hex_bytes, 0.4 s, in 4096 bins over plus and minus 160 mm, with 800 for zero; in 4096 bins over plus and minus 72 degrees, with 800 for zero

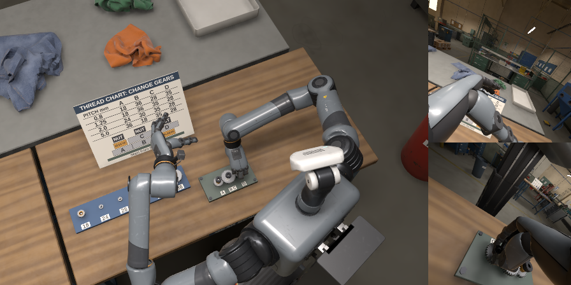R 111 1653 718, 2 100 0, 27 -1 -96, 15, tips 17 30 124, 25 62 125, 6 63 125, -13 41 58. L -103 1217 662, 53 45 71, 79 4 -62, 96, tips 17 13 122, 29 -106 124, 6 -107 125, -18 -107 121. Base. Camera 2581, 0 89 45, 100 0 0

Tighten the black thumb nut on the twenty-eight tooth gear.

80F80280F7F9800CECFE78007F38008008008008008148047FE80C7F5800800800800800800000800800800800800800800800800800800800800800800
